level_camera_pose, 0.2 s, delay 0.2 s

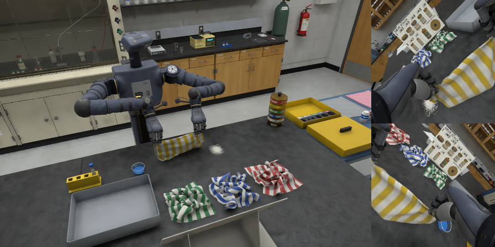R -184 765 1076, 2 100 -5, 45 -5 -89, 0, tips 15 43 124, 18 54 126, 4 49 125, -13 47 122, -27 49 110. L 20 765 1141, 0 100 -5, -14 5 99, 0, tips 15 -37 125, 20 -52 126, 5 -49 126, -13 -47 121, -27 -49 109. Base. Camera 899, -3 52 85, 100 5 0
R454691519502600495545495411000t500500500i500500500m500500500r500500500l500500500 L505691535500600495486505599000t500500500i500500500m500500500r500500500l500500500 B500500500

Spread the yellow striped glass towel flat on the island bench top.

R457697508500600499545499411000t503522490i502482494m501493497 L508697524500600498486502599000t502476490i500515494m500508496l500499500
